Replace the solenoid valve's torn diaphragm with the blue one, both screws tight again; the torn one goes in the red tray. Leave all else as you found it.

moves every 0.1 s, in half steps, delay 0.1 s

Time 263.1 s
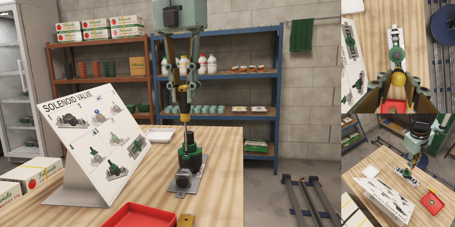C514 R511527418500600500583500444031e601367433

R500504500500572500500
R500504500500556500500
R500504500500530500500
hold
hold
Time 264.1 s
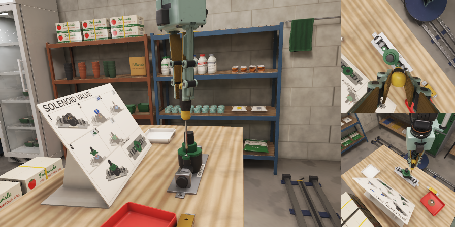C514 R511525418500600500550500414031e602366433

R502500501500422500500
R500500500500422500500
R500500500500422500500
R500500500500422500500
R502498501500422500500
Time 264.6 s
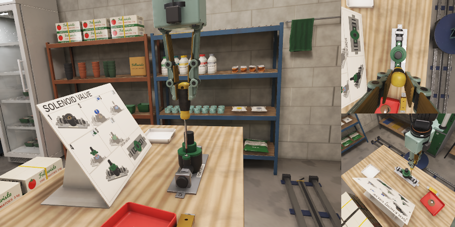C514 R511525418500600500596500472031e602366433

R500498500500420500500
R500500500500422500500
R500500500500422500500
R502500501500420500500
R501500503500420500500
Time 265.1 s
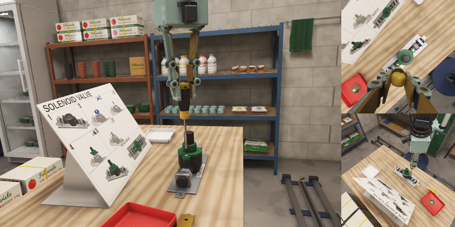C514 R512525418500600500589500545031e603366433

R499500502500422500500
R500500500500422500500
R500500500502420501500
R499500502502420501500
R500500500500422500500
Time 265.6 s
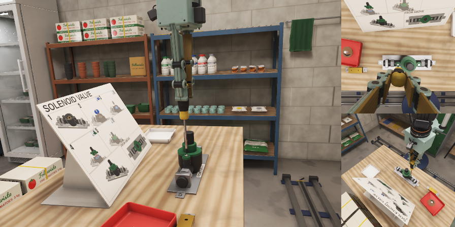C514 R512525419500600500533500595031e603366433

R500500500500422500500
R500500500500422500500
R499500502500420500500
R497500501500420500500
R498500499500422500500
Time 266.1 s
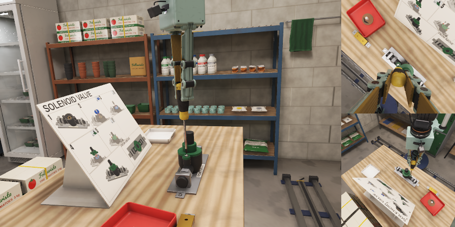C514 R511525419500600500458500591031e602366433

R500500500500422500500
R500500500502420501500
R500500500500420500500
R500500500500422500500
R498502499500422500500
